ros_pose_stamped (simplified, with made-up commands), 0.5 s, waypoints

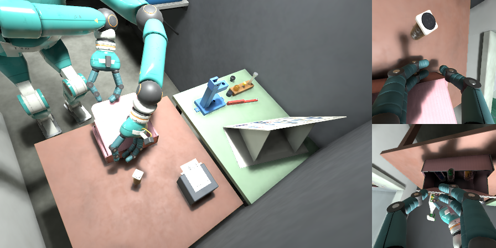R 541 68 140, 56 -41 -72, 38 90 -21, 21, tips 0 -20 146, 12 17 146, -12 17 146. L 721 11 65, 21 -54 -82, -17 -84 51, 20, tips 0 19 145, 12 -18 147, -12 -18 146. Base. Camera 966 -129 727, -27 50 -82, 65 72 23
right_pose: {position: {x: 0.5410, y: 0.0675, z: 0.1403}, orientation: {x: 0.147, y: 0.915, z: -0.168, w: 0.335}}
right_gripper: {position: 0.0207}
right_thumb: {thumb_x: 0.0000, thumb_y: -0.0205, thumb_z: 0.1462}
right_index: {index_x: 0.0115, index_y: 0.0175, index_z: 0.1463}
right_middle: {middle_x: -0.0115, middle_y: 0.0172, middle_z: 0.1462}
left_pose: {position: {x: 0.7210, y: 0.0111, z: 0.0646}, orientation: {x: 0.951, y: -0.055, z: 0.125, w: 0.276}}
left_gripper: {position: 0.0202}
left_thumb: {thumb_x: 0.0000, thumb_y: 0.0194, thumb_z: 0.1455}
left_index: {index_x: 0.0115, index_y: -0.0179, index_z: 0.1466}
left_middle: {middle_x: -0.0115, middle_y: -0.0179, middle_z: 0.1461}
base: {forward: 0.0000, left: 0.0000, turn_left: 0.000}

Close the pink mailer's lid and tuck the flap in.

right_pose: {position: {x: 0.5442, y: 0.0675, z: 0.1187}, orientation: {x: 0.152, y: 0.894, z: -0.167, w: 0.387}}
right_gripper: {position: 0.0184}
right_thumb: {thumb_x: 0.0000, thumb_y: -0.0176, thumb_z: 0.1444}
right_index: {index_x: 0.0115, index_y: 0.0165, index_z: 0.1458}
right_middle: {middle_x: -0.0115, middle_y: 0.0165, middle_z: 0.1459}
left_pose: {position: {x: 0.7173, y: 0.0119, z: 0.0650}, orientation: {x: 0.952, y: -0.054, z: 0.124, w: 0.275}}
left_thumb: {thumb_x: 0.0000, thumb_y: 0.0192, thumb_z: 0.1454}
left_index: {index_x: 0.0115, index_y: -0.0172, index_z: 0.1464}
left_middle: {middle_x: -0.0115, middle_y: -0.0181, middle_z: 0.1471}
